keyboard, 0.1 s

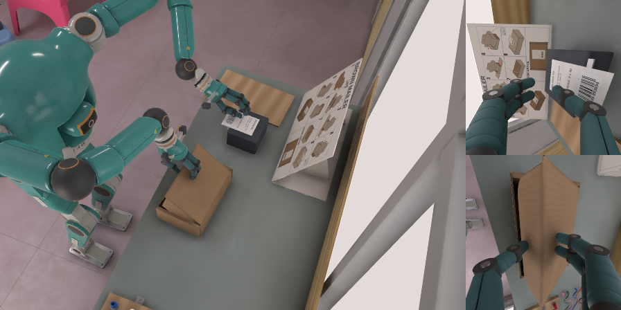R -74 1220 703, 32 94 -12, 88 -34 -34, 41, tips 0 -32 145, 12 26 146, -12 25 146. L 102 1230 949, 81 48 -35, -44 88 19, 26, tips 0 22 145, 12 -21 147, -12 -21 146. Base. Camera 1358, 5 84 53, 100 -6 0

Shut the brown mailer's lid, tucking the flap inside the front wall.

R> x15
